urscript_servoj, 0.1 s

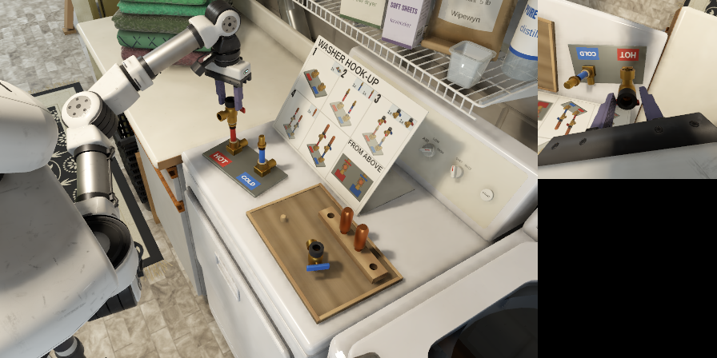R joints -72 106 73 76 77 109 153, 719 296 1089, 1 -1 -100, -31 95 -1, 42. Torso joints 594. Base. Camera 200 -501 1730, 45 56 -70, 78 -63 0
servoj([-1.2558, 1.8526, 1.2793, 1.3331, 1.3468, 1.8988, 2.6712])
rq_move(158)
set_torso([0.594])
set_base([0.000, 0.000, 0.0000])

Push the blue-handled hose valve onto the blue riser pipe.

servoj([-1.2516, 1.8614, 1.2749, 1.3215, 1.3424, 1.9069, 2.6749])
rq_move(137)
set_base([0.000, 0.000, -0.0002])
